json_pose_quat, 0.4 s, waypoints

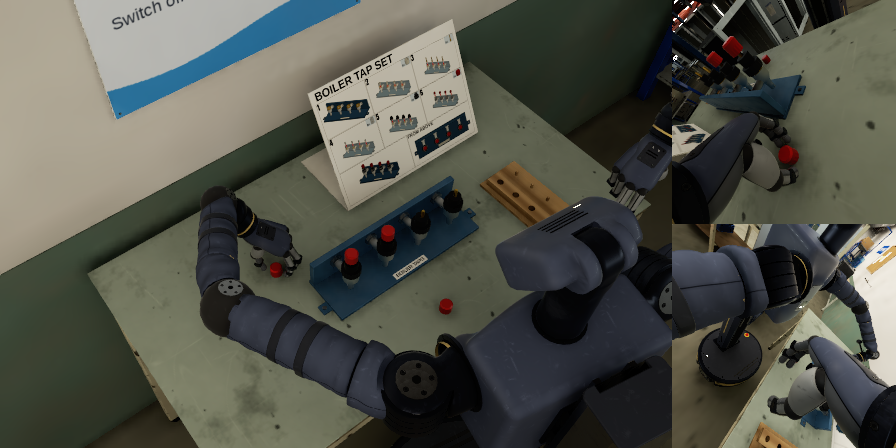R 231 -330 1092, 0 0 -100, -34 94 0, 53, tips 15 13 124, 24 81 125, 6 81 125, -10 40 66, -22 39 60. L 552 272 821, 0 0 -100, 54 84 0, 39, tips 15 -20 124, 24 -73 125, 6 -74 126, -10 -40 66, -22 -39 59. Base. Camera -253 512 2139, 53 -25 -81, -43 -90 0
{"right": {"position": [0.231, -0.330, 1.092], "rotation": [0.001, 0.173, -0.985, -0.002], "gripper": 0.053, "thumb": [0.015, 0.013, 0.124], "index": [0.024, 0.081, 0.125], "middle": [0.006, 0.081, 0.125], "ring": [-0.010, 0.040, 0.066], "little": [-0.022, 0.039, 0.060]}, "left": {"position": [0.552, 0.272, 0.821], "rotation": [0.001, 0.281, 0.960, 0.000], "gripper": 0.039, "thumb": [0.015, -0.020, 0.124], "index": [0.024, -0.073, 0.125], "middle": [0.006, -0.074, 0.126], "ring": [-0.010, -0.040, 0.066], "little": [-0.022, -0.039, 0.059]}, "base": [0.000, 0.000, 0.000]}

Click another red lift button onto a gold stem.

{"right": {"position": [0.230, -0.330, 1.092], "gripper": 0.054, "little": [-0.021, 0.039, 0.060]}, "left": {"position": [0.552, 0.272, 0.822], "rotation": [0.002, 0.281, 0.960, 0.000], "gripper": 0.028, "thumb": [0.015, -0.025, 0.124], "index": [0.024, -0.069, 0.125], "middle": [0.006, -0.068, 0.126], "ring": [-0.010, -0.040, 0.065], "little": [-0.021, -0.039, 0.060]}}
